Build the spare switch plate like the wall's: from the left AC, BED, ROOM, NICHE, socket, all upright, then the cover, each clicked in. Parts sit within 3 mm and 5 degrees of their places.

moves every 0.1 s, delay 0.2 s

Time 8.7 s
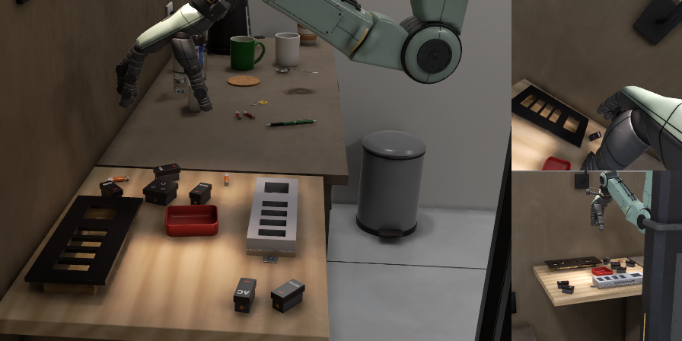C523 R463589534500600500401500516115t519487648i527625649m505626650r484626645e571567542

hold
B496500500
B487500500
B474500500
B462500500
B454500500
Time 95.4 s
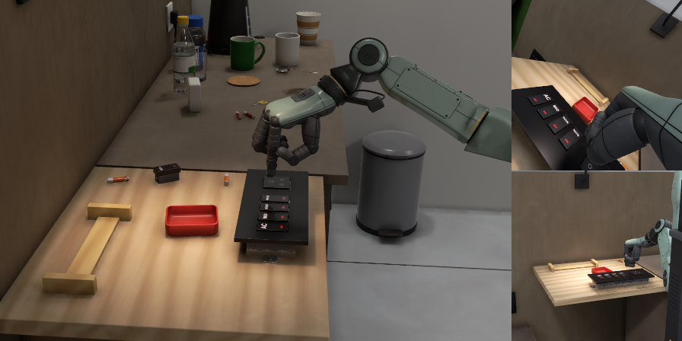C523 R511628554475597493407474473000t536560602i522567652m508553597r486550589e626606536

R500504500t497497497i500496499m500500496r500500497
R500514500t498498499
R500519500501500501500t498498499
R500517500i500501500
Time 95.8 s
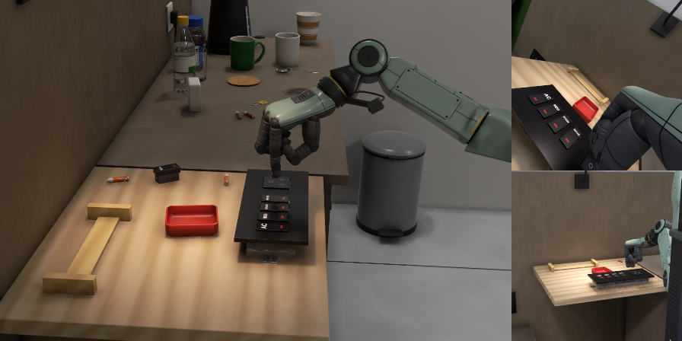C523 R511630554476597493407475473000t528553597i523557649m508553590r487548580e627606536

R501514500500500500500i500501500
R503513501
R504513502i500499500
R505517502i499502501
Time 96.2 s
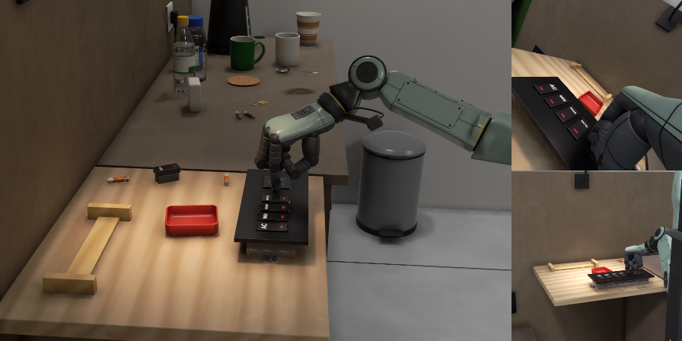C523 R511636554474596493408473473000t527553597i523558649m508553590r487548580e628606535

R504519503
R503520503i500498499
R501519502i501496499
R499515501
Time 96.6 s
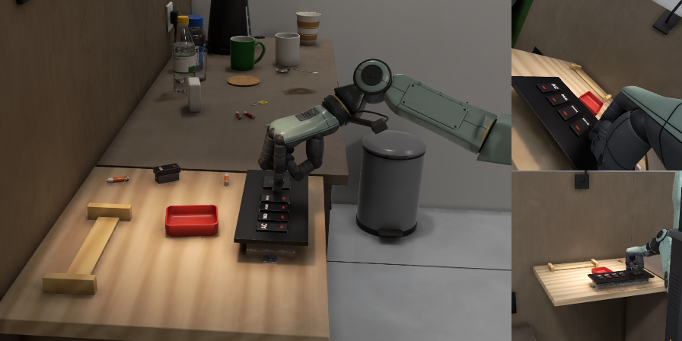C523 R513637554472596492408471473000t527553597i522561650m508553590r487548580e630606534

R496509500i501496499
R495500499i501493498
R496491498
R497483499i500495498
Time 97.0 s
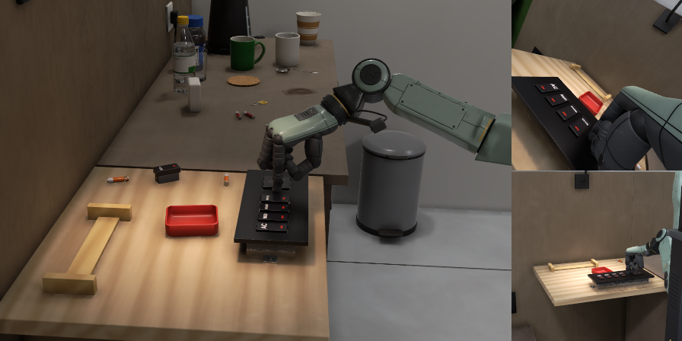C523 R512636554474596492408472473000t527553597i523559650m508553590r487548580e629606534

R500481500i500501500
R501485500i500502501
R500491500
Ri500501501
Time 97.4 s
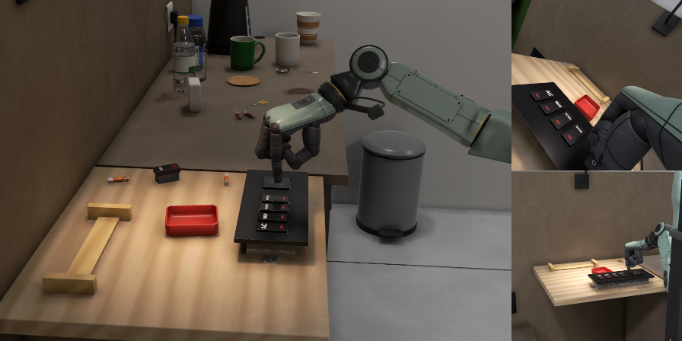C523 R511630554475597493407474473000t527553597i524555648m508553590r487548580e627606535

hold
hold
R502496500
R504489499i499501500
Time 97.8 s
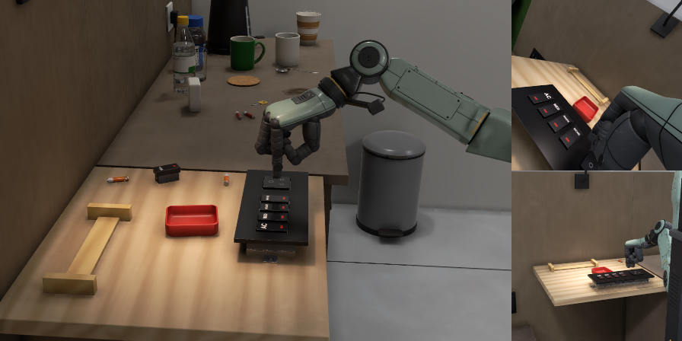C523 R511628554475597493407474473000t527552597i524557649m508553590r487548580e626606536

R510477499
R516466499
R518461499
R517462499
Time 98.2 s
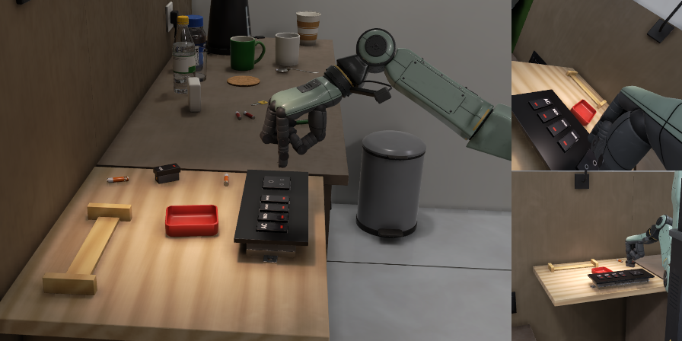C523 R514621553475597493407474473000t527552597i523556648m508553590r487548580e627606536

R512473499
R506486499
R502494500
hold
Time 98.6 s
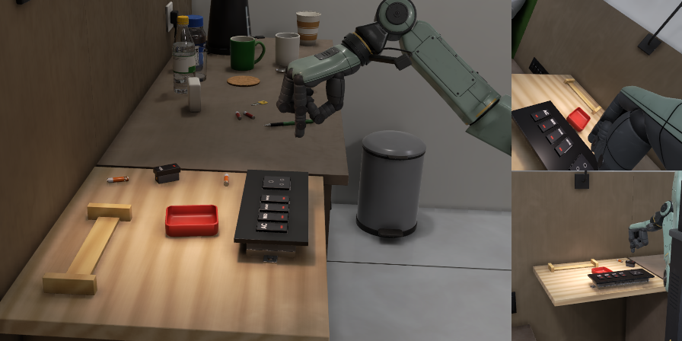C523 R521607553475596493407474473000t527552597i523556648m508553590r487548580e626606536

hold
hold
Rt500501502i499506502m500500501
Rt499499519i498522505m499501513r500499506
Rt496480544i498538505m498511536r499503531
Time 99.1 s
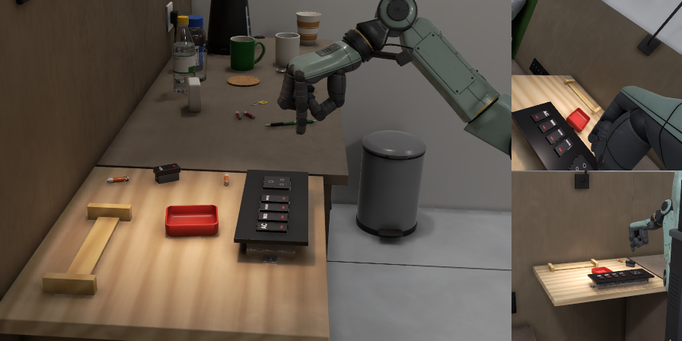C523 R521606553475597493407474473000t527552597i523556648m508553590r487548580e625606536

Rt494446547i503555500m498545553r497527557
Rt495442528m498568542r495569555
Rt497458505i505531495m499557519r498566530
Rt499482497m500526501r501546505
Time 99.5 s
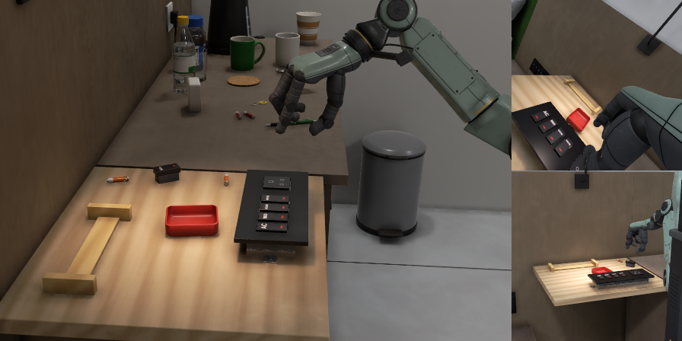C523 R521606553475597493407474473058t521516649i523605654m505581641r484563630e625606536

Rm500509499r501519498
hold
hold
hold
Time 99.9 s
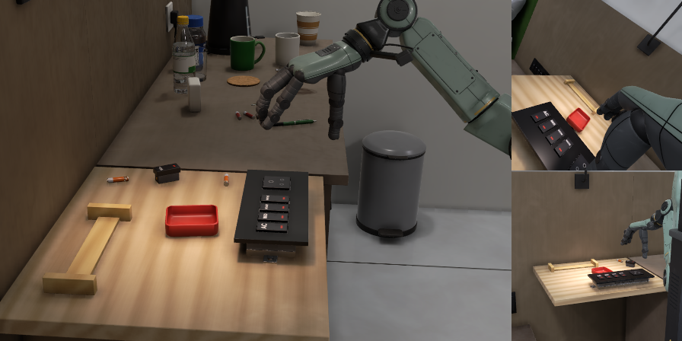C523 R521606553475597493407474473115t520488647i527623650m505624649r484625646e625606536

hold
hold
hold
hold
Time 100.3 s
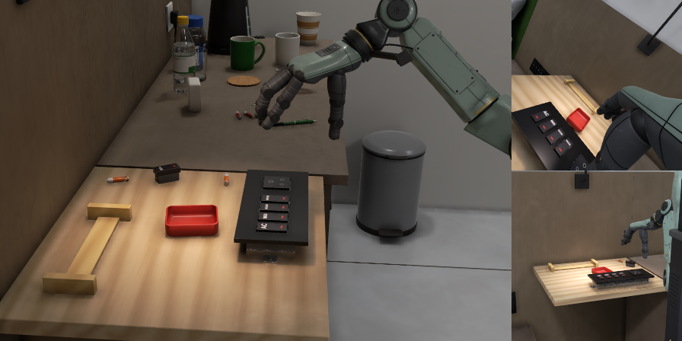C523 R521606553475597493407474473115t520487647i527623650m505625650r484626646e625606536

hold
hold
hold
hold
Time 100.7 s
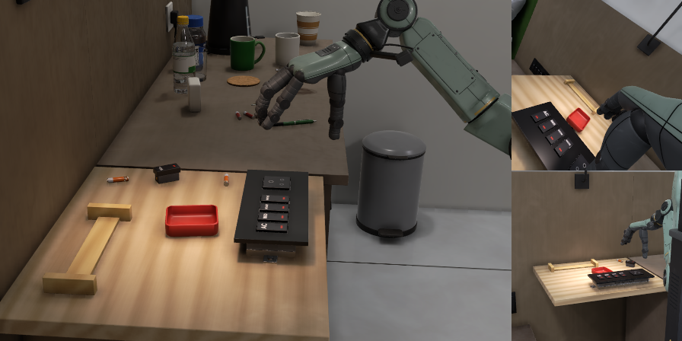C523 R521606553475597493407474473115t520487647i527623650m505625650r484626646e625606536

done
